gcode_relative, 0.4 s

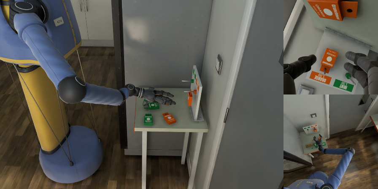R 865 -63 120, 93 27 -26, -34 89 -30, 69, tips 0 -47 177, 15 45 178, -15 45 178. Base. Camera 1073 -1338 1073, -24 78 -58, 95 30 0

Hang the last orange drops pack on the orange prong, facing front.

G91 G1 X-8.5 Y-16.9 Z-10.8 A-29.2 B7.6 C9.9 S69.9
